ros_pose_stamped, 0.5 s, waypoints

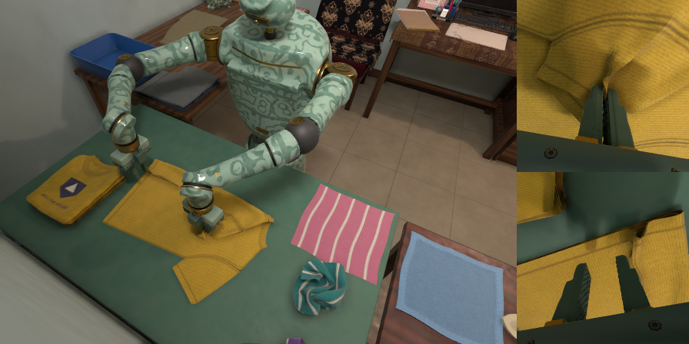R 618 -219 815, 0 0 -100, -100 0 0, 28. L 663 77 779, 0 0 -100, 10 100 0, 4. Base. Camera 962 391 1541, -57 -29 -77, -48 87 3
right_pose: {position: {x: 0.6181, y: -0.2193, z: 0.8148}, orientation: {x: -0.707, y: 0.707, z: 0.000, w: 0.003}}
right_gripper: {position: 0.0285}
left_pose: {position: {x: 0.6628, y: 0.0771, z: 0.7794}, orientation: {x: -0.048, y: -0.999, z: -0.002, w: 0.001}}
left_gripper: {position: 0.0035}
base: {forward: 0.0000, left: 0.0000, turn_left: 0.000}

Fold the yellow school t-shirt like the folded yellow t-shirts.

right_pose: {position: {x: 0.6182, y: -0.2194, z: 0.8150}, orientation: {x: -0.707, y: 0.707, z: 0.000, w: 0.003}}
left_pose: {position: {x: 0.6509, y: 0.0786, z: 0.8119}, orientation: {x: -0.048, y: -0.999, z: -0.002, w: 0.000}}
left_gripper: {position: 0.0000}
base: {forward: 0.0000, left: -0.0001, turn_left: 0.000}
